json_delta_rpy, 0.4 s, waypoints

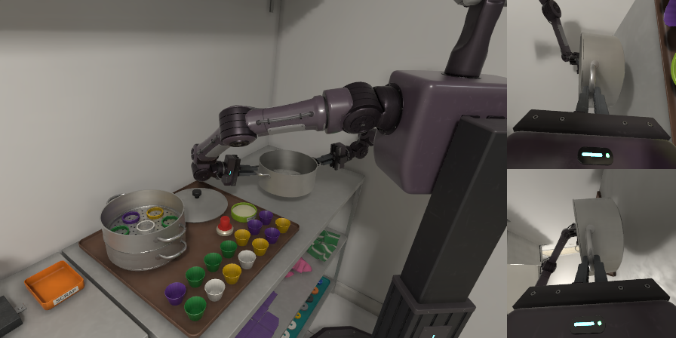R 501 142 148, -29 94 -16, 5 -15 -99, 9. L 408 432 150, 29 -94 -15, -5 15 -99, 9. Base. Camera -609 560 676, 89 -11 -45, -9 -99 6

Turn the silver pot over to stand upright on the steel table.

{"right": {"position": {"x": -0.7, "y": 1.1, "z": -52.9}, "rotation": {"roll": -20.3, "pitch": -5.8, "yaw": 0.9}, "grip": 0.00}, "left": {"position": {"x": 1.6, "y": -1.7, "z": -55.2}, "rotation": {"roll": 20.5, "pitch": 6.0, "yaw": 0.9}, "grip": 0.00}, "base": {"forward": 0.1, "left": -0.1, "turn_left": 0.0}}
